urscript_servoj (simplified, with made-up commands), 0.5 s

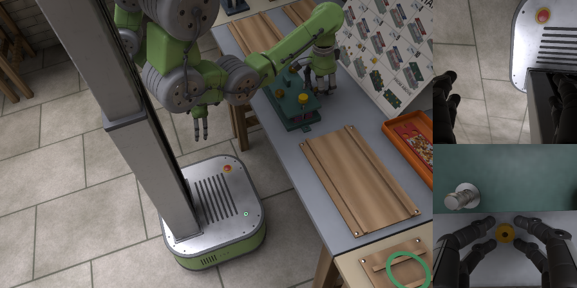R joints -18 -20 67 53 137 124 65, 457 -76 817, 0 0 -100, 1 100 0, 24, tips 19 -20 147, 18 20 147, -18 20 147, -18 -20 147. L joints -17 -28 -10 87 18 -75 130, 66 215 525, -24 12 -96, -2 -99 -12, 126, tips 18 74 147, 18 -74 147, -18 -74 147, -18 74 147. Torso joints 714. Base. Camera 21 -769 1601, 7 62 -78, 94 -30 -15
right: servoj([-0.3127, -0.3516, 1.1622, 0.9288, 2.3872, 2.1623, 1.1394])
right: rq_move(207)
right: set_thumb([0.019, -0.020, 0.147])
right: set_index([0.018, 0.020, 0.147])
right: set_middle([-0.018, 0.020, 0.147])
right: set_ring([-0.018, -0.020, 0.147])
left: servoj([-0.2908, -0.4879, -0.1799, 1.5100, 0.3139, -1.3155, 2.2610])
left: rq_move(0)
left: set_thumb([0.018, 0.074, 0.147])
left: set_index([0.018, -0.074, 0.147])
left: set_middle([-0.018, -0.074, 0.147])
left: set_ring([-0.018, 0.074, 0.147])
set_torso([0.714])
set_base([0.000, 0.000, 0.0000])

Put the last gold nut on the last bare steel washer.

right: servoj([-0.3131, -0.3511, 1.1523, 0.9326, 2.3952, 2.1506, 1.1468])
right: rq_move(228)
right: set_thumb([0.019, -0.015, 0.147])
right: set_index([0.018, 0.015, 0.147])
right: set_middle([-0.018, 0.015, 0.147])
right: set_ring([-0.018, -0.015, 0.147])
